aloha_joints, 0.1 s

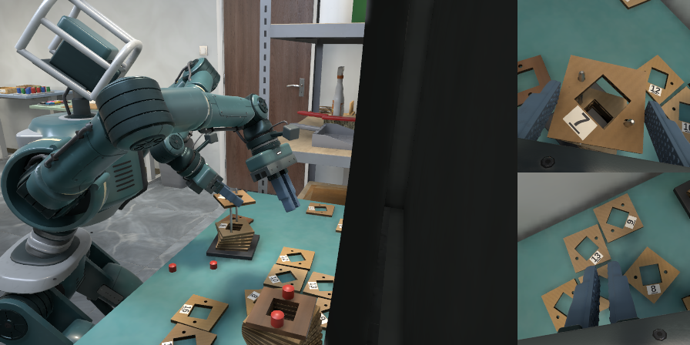R joints 130 34 -117 105 -89 86 100, 507 -203 984, 41 -30 -86, -60 -80 0, 10. L joints 127 -5 -106 115 -95 94 136, 380 -21 934, 68 28 -68, 37 -93 -1, 83. Torso joints 260. Base. Camera 393 -896 1281, 6 95 -31, 100 -6 1
[2.211, -0.095, -1.841, 1.999, -1.662, 1.642, 2.380, 0.76, 2.273, 0.601, -2.039, 1.828, -1.557, 1.497, 1.746, 0.09, 0.260, 0.000, 0.000, 0.000]

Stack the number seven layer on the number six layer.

[2.149, -0.141, -1.910, 2.009, -1.724, 1.614, 2.457, 0.70, 2.272, 0.601, -2.040, 1.827, -1.557, 1.497, 1.746, 0.09, 0.260, 0.000, 0.000, 0.000]
